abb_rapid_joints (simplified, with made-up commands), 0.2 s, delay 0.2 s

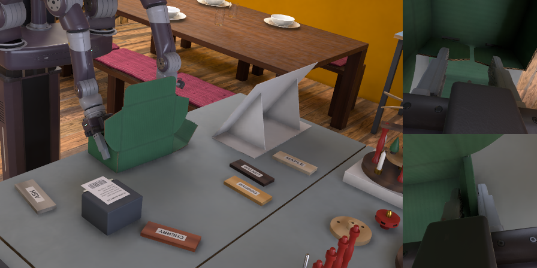R joints -17 33 61 75 26 -30 -11, 521 -99 47, 65 -3 -76, 0 -100 4, 24. L joints -6 47 22 81 7 30 -91, 500 127 80, 0 -6 -100, -100 3 0, 58. Torso joints 785. Base. Camera 1610 -958 845, -58 68 -45, 72 69 12
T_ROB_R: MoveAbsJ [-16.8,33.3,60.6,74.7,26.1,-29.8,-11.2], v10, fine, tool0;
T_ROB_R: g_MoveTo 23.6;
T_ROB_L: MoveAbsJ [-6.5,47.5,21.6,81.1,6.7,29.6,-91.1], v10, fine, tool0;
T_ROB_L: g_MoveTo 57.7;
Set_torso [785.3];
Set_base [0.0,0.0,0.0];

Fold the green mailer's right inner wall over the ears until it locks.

T_ROB_R: MoveAbsJ [-17.5,33.6,58.7,76.5,32.0,-30.6,-17.7], v40, fine, tool0;
T_ROB_R: g_MoveTo 13.6;
T_ROB_L: MoveAbsJ [-6.4,48.4,21.6,80.5,6.7,29.6,-91.1], v20, fine, tool0;
T_ROB_L: g_MoveTo 58.2;
Set_base [0.1,-0.2,0.0];
